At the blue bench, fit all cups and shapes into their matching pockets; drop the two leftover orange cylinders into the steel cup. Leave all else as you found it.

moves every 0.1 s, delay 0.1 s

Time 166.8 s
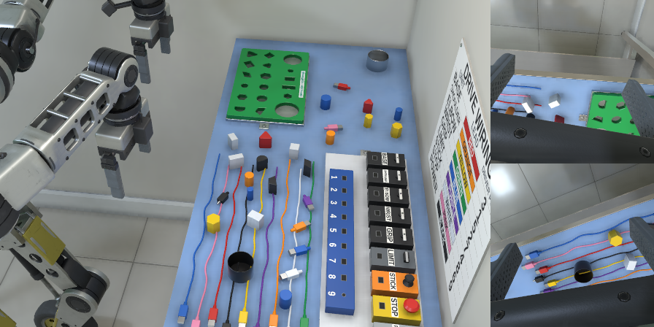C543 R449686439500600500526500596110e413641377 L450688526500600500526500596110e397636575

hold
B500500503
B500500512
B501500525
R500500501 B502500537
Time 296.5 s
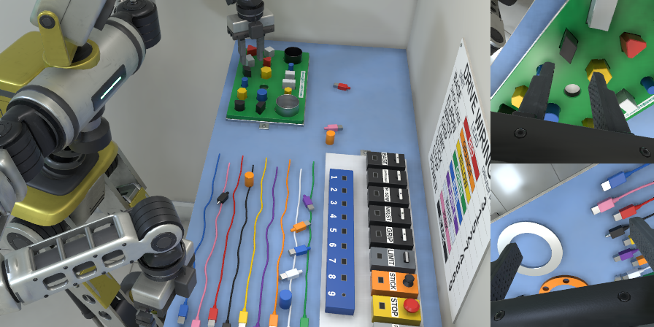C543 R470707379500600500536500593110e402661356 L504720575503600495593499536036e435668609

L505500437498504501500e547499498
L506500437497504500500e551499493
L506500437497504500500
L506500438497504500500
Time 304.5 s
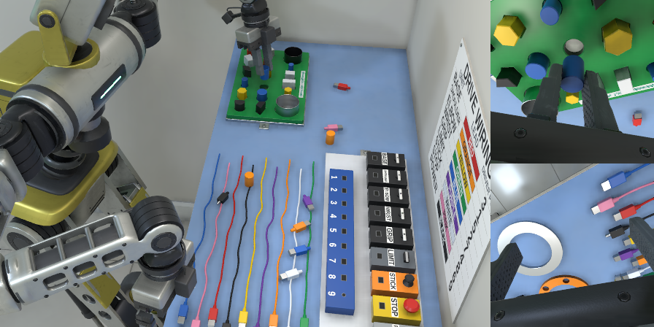C543 R470707379500600500536500593110e402661356 L512720566517597483571500571022e439668609

hold
L500500499
hold
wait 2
L499510500
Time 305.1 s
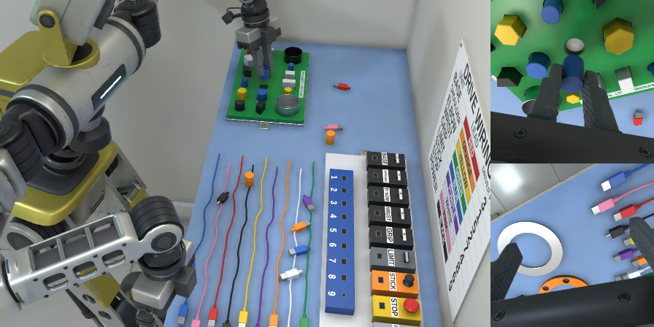C543 R470707379500600500536500593110e402661356 L512720566517597483571500571022e439668609

L499520500
L500520500
L500515500
L500512500
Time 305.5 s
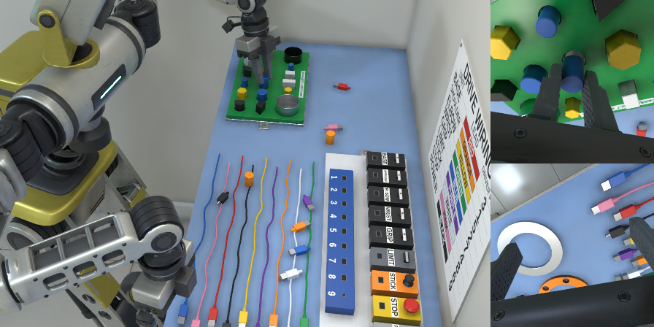C543 R470707379500600500536500593110e402661356 L512727566517597483571500571022e439667609

L500510501
L500510500
hold
hold
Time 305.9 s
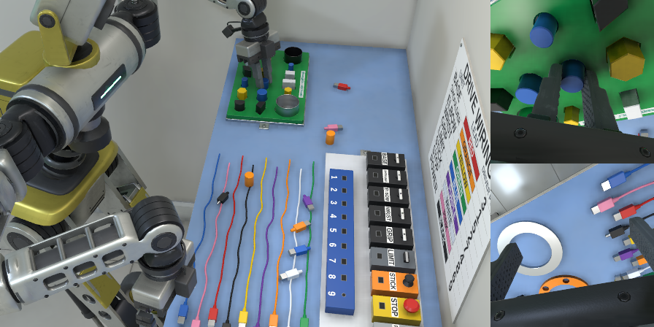C543 R470707379500600500536500593110e402661356 L512730566517597483571500571022e439667609

L500501500500500500510
L500499500500500500508
L500489500
L502480497500501501500e503504500
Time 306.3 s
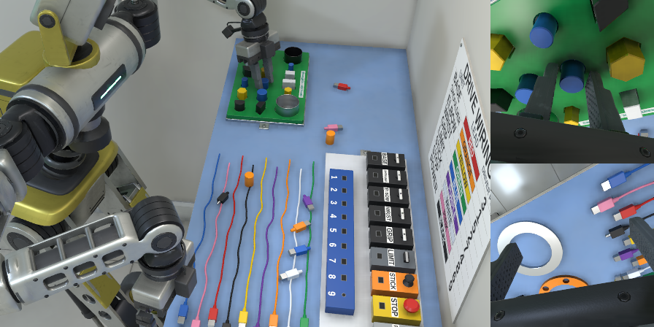C543 R470707379500600500536500593110e402661356 L512730566517597483571500571030e439667609

L512477484503506501500
L524479470505510502504
L531488461506512503500
L534496457506513503500
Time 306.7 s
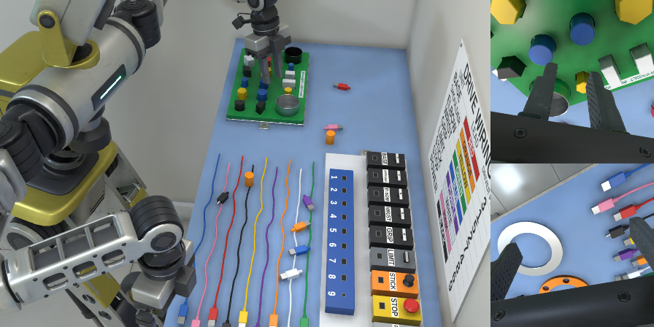C543 R470707379500600500536500593110e402661356 L519721558513598486577498563034e450667608

L535500455506513502500
L535500455505513502500
L535500455505513503500
Re499500500 L535501455505513503500e556496459
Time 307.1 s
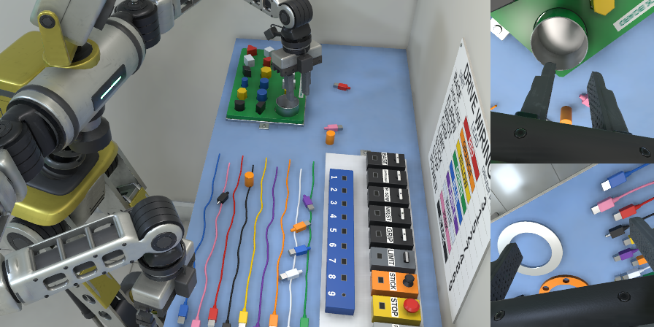C543 R470707379500600500536500593110e402661356 L534720539507599493588497547034e479666599

L534503455505513503500e550494454
L532504458504512503500
L524508469503510502500
L516510481502507501500
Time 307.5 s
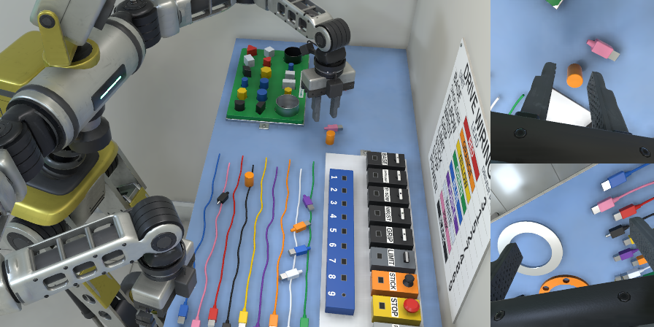C543 R470707379500600500536500593110e402661356 L547722520501600499595500530034e501665579

L507507492
L502503498500501500500
hold
hold
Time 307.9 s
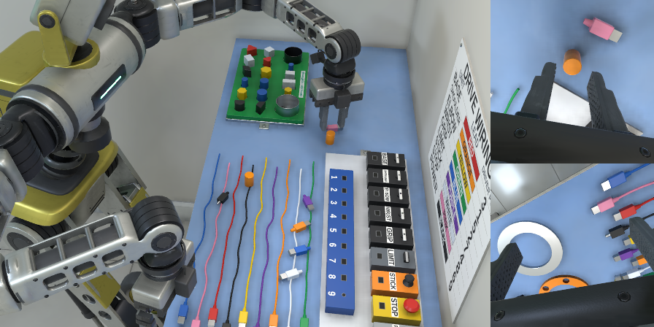C543 R470707379500600500536500593110e402661356 L550724517500600500597500525034e505666573

hold
hold
hold
L500500501
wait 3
L500508500
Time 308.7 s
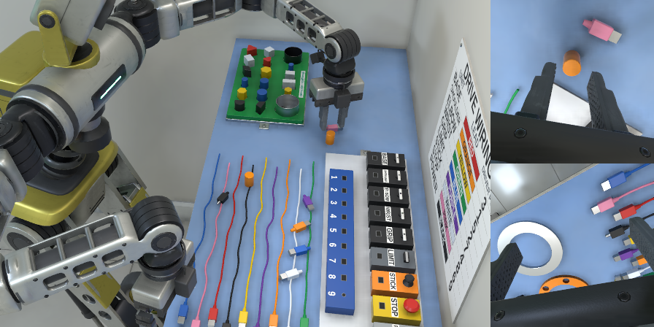C543 R470707379500600500536500593110e402661356 L550724517500600500597500525034e505666573

L500517499
L500518499
L500513500
L500508500
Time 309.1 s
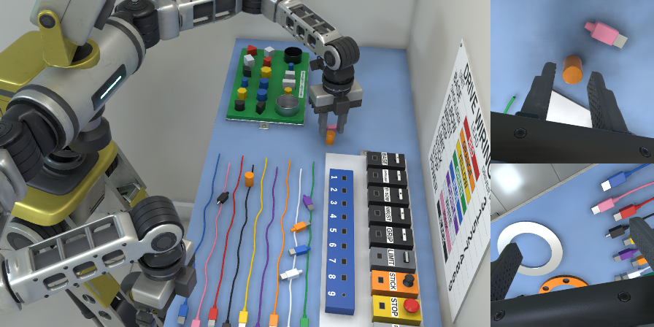C543 R470707379500600500536500593110e402661356 L550730517500600500597500525034e505668573

hold
L500501500
L500500500500500500466
hold
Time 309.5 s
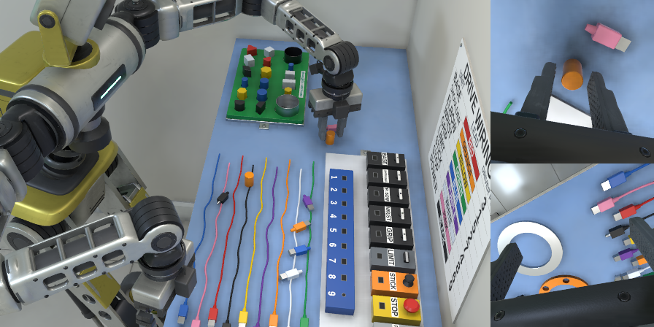C543 R470707379500600500536500593110e402661356 L550732517500600500597500525034e505669573

hold
L500500500
L500498500
L500491500
L499481502
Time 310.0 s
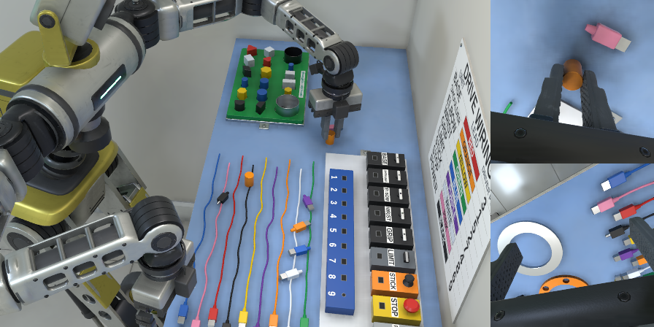C543 R470707379500600500536500593110e402661356 L550732517500600500597500525019e505669573

L493469508
L485463517
L476473529
L468489538
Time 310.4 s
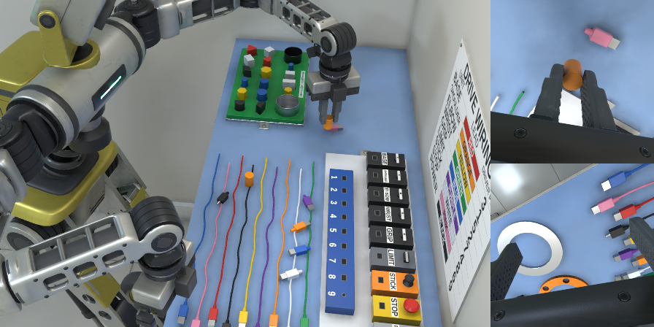C543 R470707379500600500536500593110e402661356 L547720520500600500597500525019e502665577

L465498542
L466502540
L474505530
L483506519
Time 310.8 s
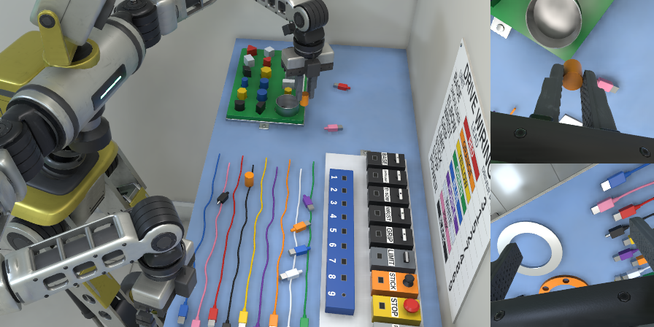C543 R470707379500600500536500593110e402661356 L533717537501600500597499525019e487665593

L492504509
L498502503
hold
hold
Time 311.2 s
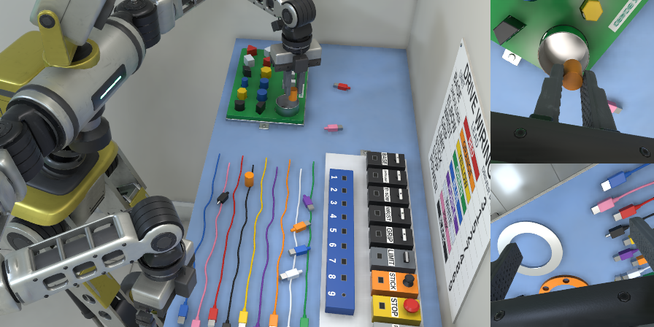C543 R470707379500600500536500593110e402661356 L529719542500600500597500525019e482666597

L500509501
L500517501
L499516501
L500510500
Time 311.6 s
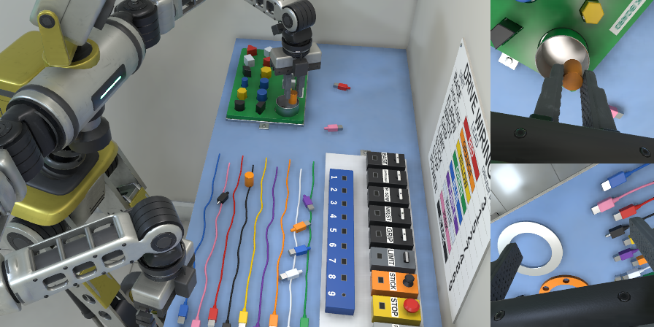C543 R470707379500600500536500593110e402661356 L529722543500600500597500525019e482667597

L500506500
hold
hold
hold
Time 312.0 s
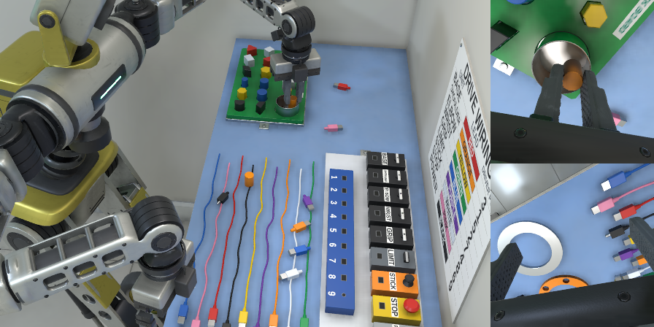C543 R470707379500600500536500593110e402661356 L529725543500600500597500525019e482667597

L500500500500500500510
L500499500500500500509
L499491499
L497484495500502500500
L490488477500509500500
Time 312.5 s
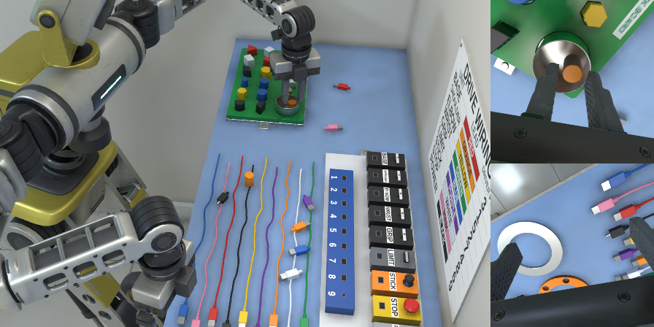C543 R470707379500600500536500593110e402661356 L528723542500600500597500525028e482667597

Re499500500 L482496458500515500506e521495485
L478500447500519500500
L477499446500520500500
L476501447500519501500
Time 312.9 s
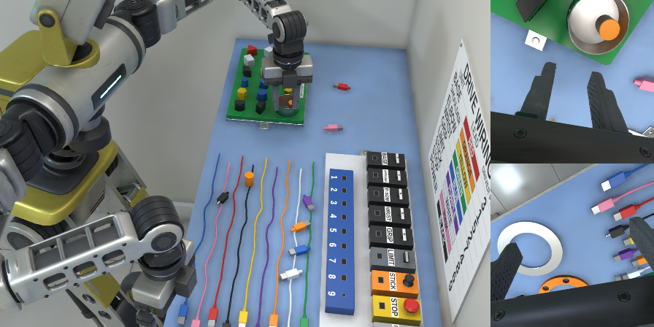C543 R470707379500600500536500593110e402661356 L522721527500600500600500506034e489665592

L476500447500519500500e532498465
L477500447499519500500e531495459
L477500447499519500500
L477502447500519500500
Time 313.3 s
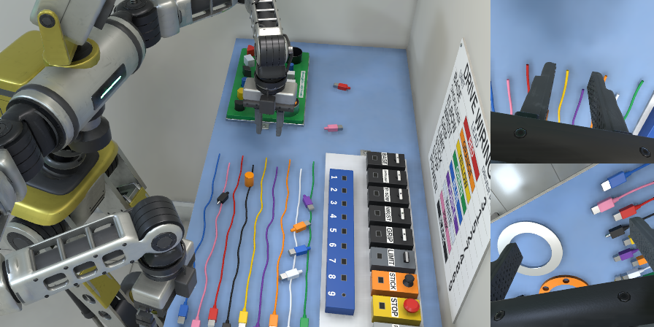C543 R470707379500600500536500593110e403661356 L512721504500600500597500478034e503664576

L478504450500519500500
L484508462499515501500
L490509476499509501500
L495507489499504500500
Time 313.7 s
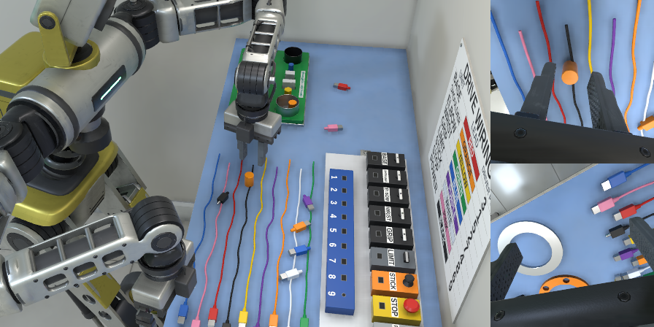C543 R470707379500600500536500593110e403662356 L503723484500600501588500453034e513665556

hold
hold
L500500501500500500500
L500501501
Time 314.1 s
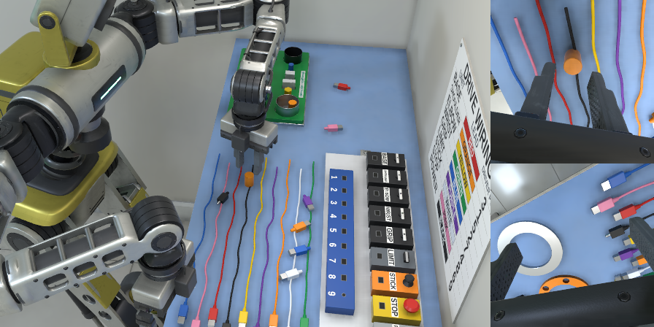C543 R470707379500600500536500593110e403662356 L501724481500600500586500450034e514666553

L500508500
L501516500
L500517500
L500513500
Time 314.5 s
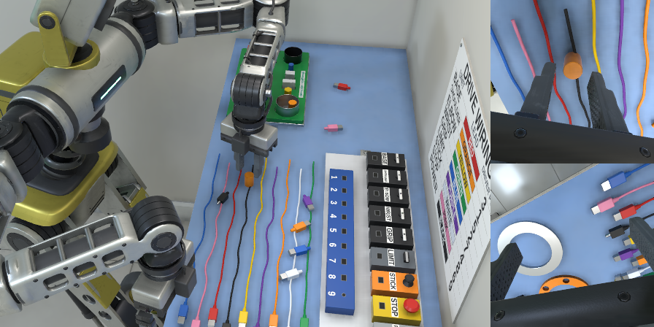C543 R470707379500600500536500593110e403662356 L502728481500600500586500450034e514668552

L500508500
L500504500500500500466
L500501500
hold
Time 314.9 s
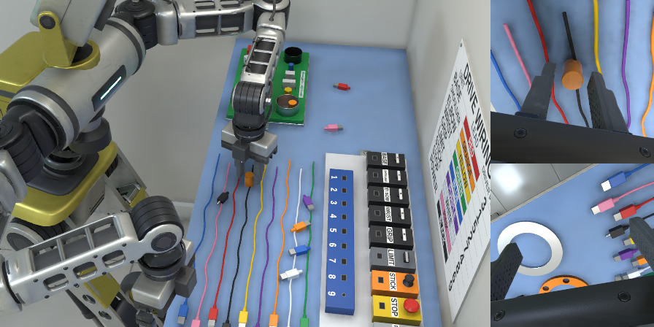C543 R470707379500600500536500593110e403662356 L502732481500600500586500450034e513670552

hold
L500498500
L500489500500499500500
L501478503500497500500
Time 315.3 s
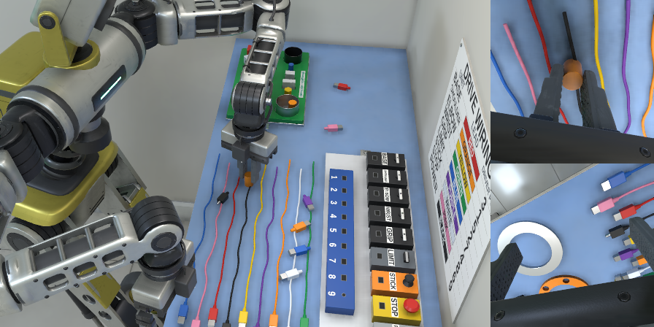C543 R470707379500600500536500593110e403662356 L502732481500600500586500450019e514670552

L505467514500491500500e495481517
L509464529500485500500e489478531
Re499498500 L514475543500482500500
L517491553500481500500
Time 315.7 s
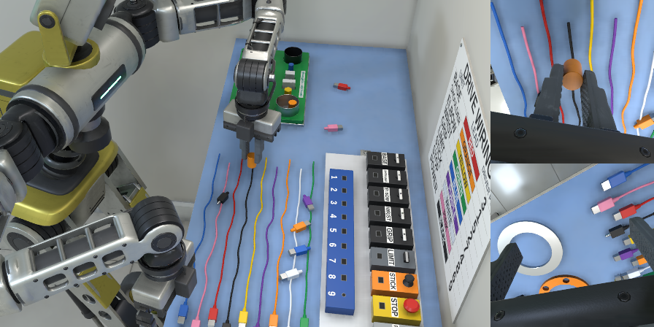C543 R470707379500600500536500593110e403662356 L504719488500600500592500461019e511663560

L519498557501481500500
L519501558501481501500
L519500557501481501500
L519501558500481500500
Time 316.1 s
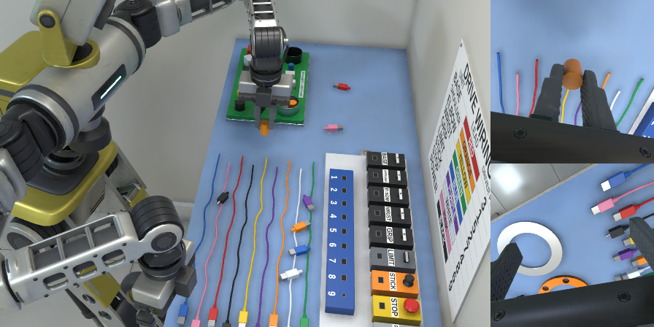C543 R470707379500600500536500593110e402661356 L512717511500600500599500488019e498663582

L519501558500481499500
L519502555501482500500
L515504543501486500500
L510506528501490500500
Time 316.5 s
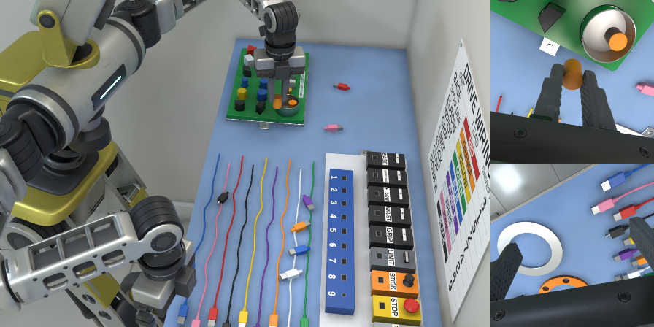C543 R470707379500600500536500593110e402661356 L520717536500600499599500516019e482665597

L504504514
hold
hold
hold
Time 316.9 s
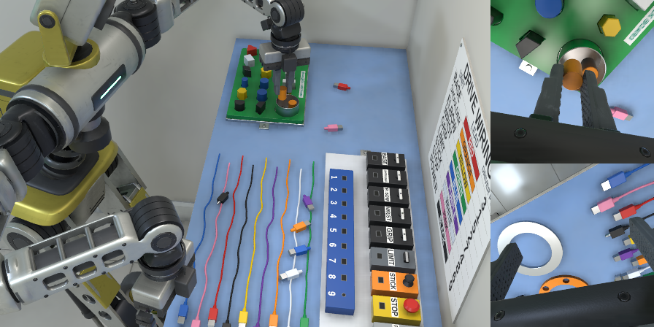C543 R470707379500600500536500593110e402661356 L522719543500600500597500525019e477666600

hold
hold
L501500499
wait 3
L499509500
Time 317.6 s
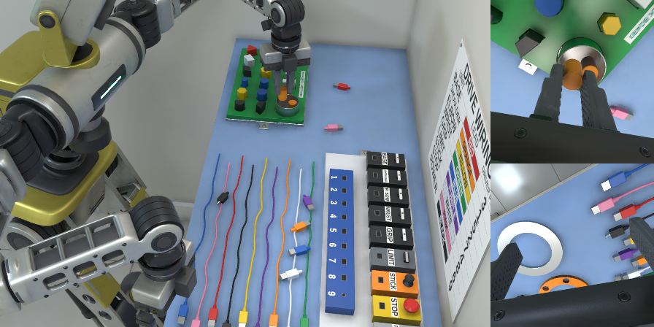C543 R470707379500600500536500593110e402661356 L522719543500600500597500525019e478666599

L499517500
L500516501
L500510500
L500505500
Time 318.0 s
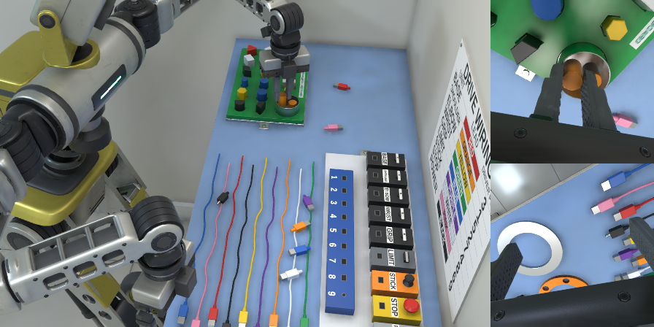C543 R470707379500600500536500593110e402661356 L522724543500600500597500525019e478667599

L500502500
hold
hold
L500500500500500500510
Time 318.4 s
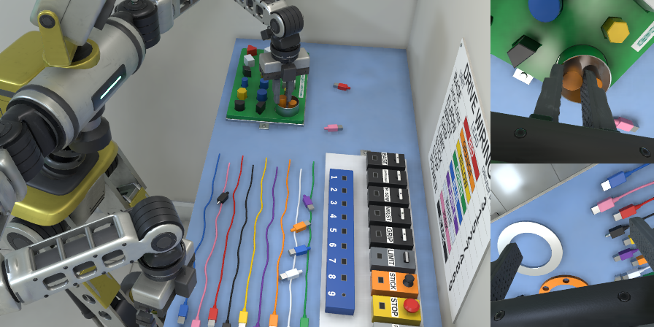C543 R470707379500600500536500593110e402661356 L522725543500600500597500525019e478667599

L500500500500500500509
hold
hold
L500499500
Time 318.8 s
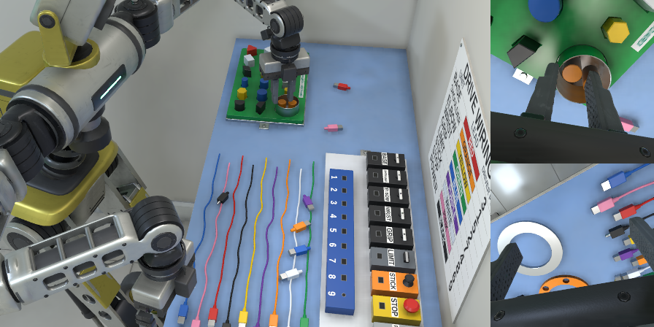C543 R470707379500600500536500593110e402661356 L522725543500600500597500525028e478667599

L500492500
L500483500
L500470502
L501460507500500500540
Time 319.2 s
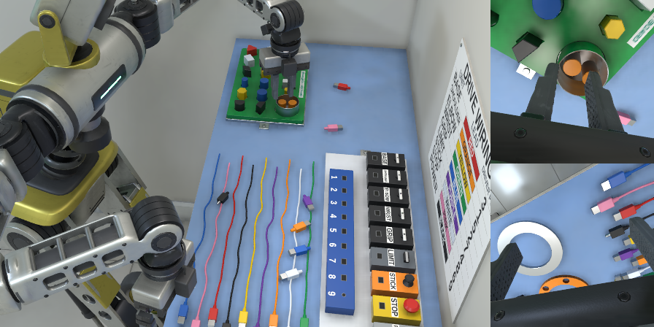C543 R470707379500600500536500593110e402661356 L522720543500600500597500525028e477666600

L503460518500500500540
L503468527500500500540
L503482526500500500540
L502494520500500500540
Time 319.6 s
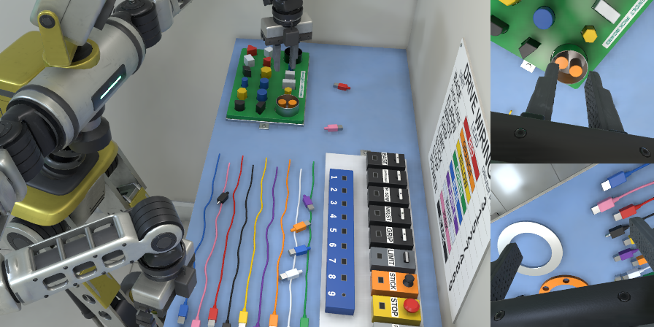C543 R470707379500600500536500593110e402661356 L523705552500600500597500525029e474665601

L501499511501500500540
L501500504501500500540
L501500500500500500528
hold
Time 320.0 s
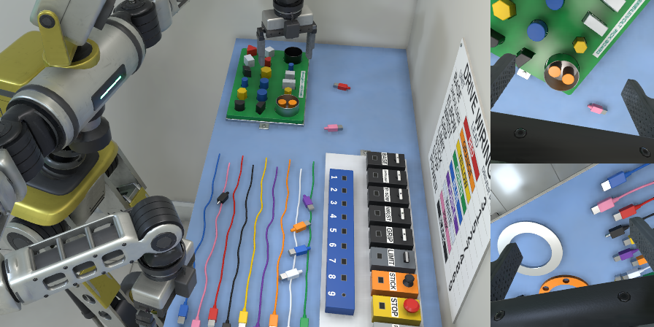C543 R470707379500600500536500593110e402661356 L524704556500600500597500525110e472665603

hold
hold
hold
hold
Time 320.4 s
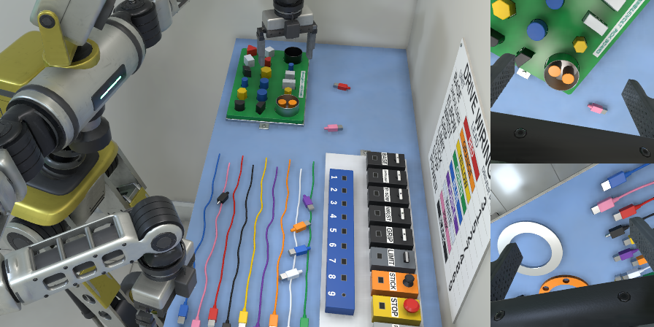C543 R470707379500600500536500593110e402661356 L524704556500600500597500525110e472665602

hold
hold
hold
hold
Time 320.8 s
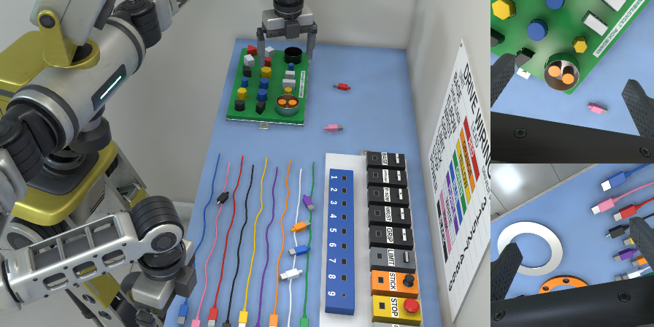C543 R470707379500600500536500593110e402661356 L524704556500600500597500525110e472665602

done
